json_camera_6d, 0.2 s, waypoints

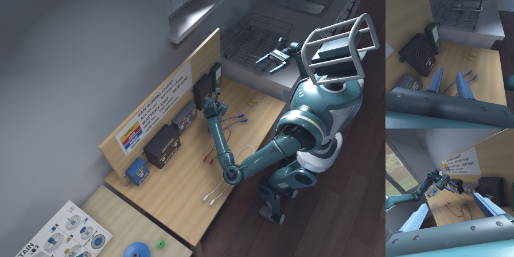R 378 -319 1395, -85 52 -10, -43 -56 71, 110. L 143 -140 1420, 27 -31 91, 89 44 -12, 32. Base. Camera 1314, -7 -58 -81
{"right": {"position": [0.378, -0.319, 1.395], "rotation": [-0.315, -0.647, -0.694, -0.429, -0.556, 0.713], "gripper": 0.110}, "left": {"position": [0.143, -0.140, 1.420], "rotation": [0.363, -0.845, -0.392, 0.891, 0.438, -0.119], "gripper": 0.032}, "base": [0.000, 0.000, 0.000]}

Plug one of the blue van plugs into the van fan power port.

{"right": {"position": [0.378, -0.319, 1.395], "rotation": [-0.315, -0.648, -0.694, -0.429, -0.555, 0.713], "gripper": 0.110}, "left": {"position": [0.166, -0.128, 1.461], "rotation": [0.413, -0.829, -0.378, 0.827, 0.515, -0.225], "gripper": 0.032}, "base": [0.000, 0.000, 0.000]}
